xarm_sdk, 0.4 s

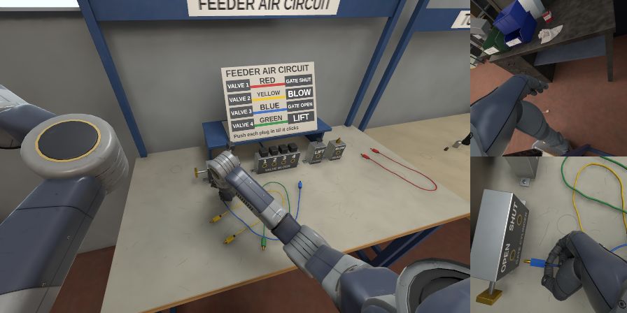R 613 -78 41, 53 50 -68, -11 -76 -64, 0, tips 17 38 106, 19 53 108, 6 45 63, -10 43 56, -22 41 51. L 488 449 333, 6 -1 -100, 58 -81 5, 96, tips 15 12 123, 21 -106 124, 4 -106 125, -13 -107 122, -28 -104 102. Base. Camera 118 -21 602, 75 -20 -63, -25 -97 0
right.set_servo_cartesian([613.0, -77.7, 40.8, -136.7, -20.2, -26.6])
right.set_gripper_position(0)
right.move_thumb(16.6, 37.7, 106.0)
right.move_index(19.0, 52.8, 107.6)
right.move_middle(6.4, 44.9, 62.5)
right.move_ring(-9.9, 42.8, 55.8)
right.move_little(-21.6, 41.5, 50.9)
left.set_servo_cartesian([488.2, 449.1, 333.0, 177.3, -2.7, 35.7])
left.set_gripper_position(850)
left.move_thumb(15.0, 12.0, 123.1)
left.move_index(21.1, -105.7, 124.2)
left.move_middle(3.9, -106.2, 125.3)
left.move_ring(-12.6, -106.9, 121.5)
left.move_little(-28.2, -104.4, 102.2)
base.move(0.0, 0.0, 0.0)

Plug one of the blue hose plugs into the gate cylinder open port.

right.set_servo_cartesian([612.6, -79.4, 40.3, -136.7, -20.2, -26.4])
right.move_thumb(17.8, 42.7, 104.1)
right.move_index(19.7, 48.7, 105.6)
right.move_ring(-10.0, 43.1, 55.6)
right.move_little(-21.0, 40.6, 51.6)
left.set_servo_cartesian([488.1, 448.8, 333.1, 177.3, -2.7, 35.7])
base.move(-0.1, -0.1, 0.0)
